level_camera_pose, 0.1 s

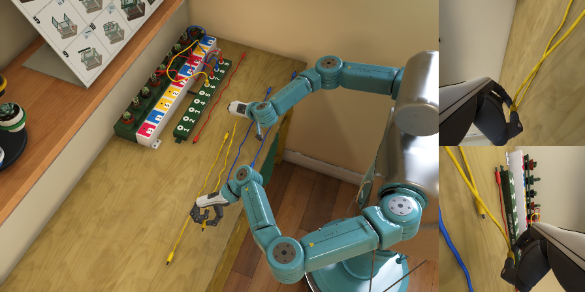R 87 1179 1016, 16 75 64, -94 -7 32, 3, tips 18 34 106, 18 58 108, 6 45 62. L -49 1177 531, -18 80 -57, 98 10 -18, 2, tips 18 -34 106, 19 -58 108, 7 -45 62. Base. Camera 2035, 0 81 58, 100 0 0
R522795504516575564406493532003t500500500i500500500m500500500 L488794383482580443598510482002t500500500i500500500m500500500 B500500500

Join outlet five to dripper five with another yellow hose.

R521788503514580558409487539000t501508495i502491495 L489789382482586452598516491000t501491495i501509495
